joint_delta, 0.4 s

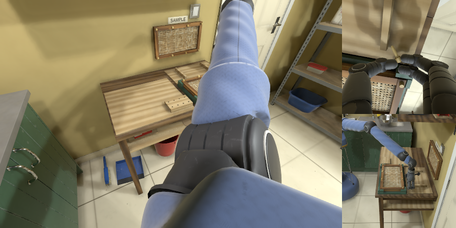R joints -34 110 -57 39 7 67 -134, 274 -1264 47, 0 0 -100, -48 -88 0, 3, tips 0 -15 158, 15 13 160, -15 9 159. Torso joints 560. Base. Head -63 42. Camera 90 -86 582, 34 -66 -67, -89 -45 0

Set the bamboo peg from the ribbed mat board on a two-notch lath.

R541522462503503525503497t500502499i500497499m500501500 B500500500
